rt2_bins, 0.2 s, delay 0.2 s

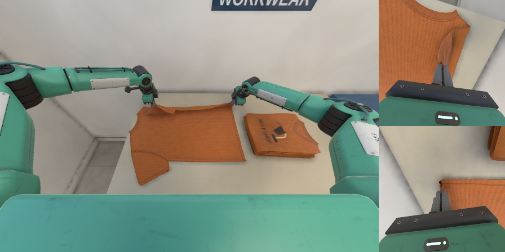R 776 -294 66, 36 14 -92, -93 0 -37, 2. L 687 212 134, 17 0 -99, 99 0 17, 3. Base. Head 0 53. Camera 131 0 657, 60 0 -80, 0 -100 0

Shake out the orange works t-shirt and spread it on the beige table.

0 120 128 126 125 122 128 255 120 129 120 128 120 128 253 128 128 128 128 128
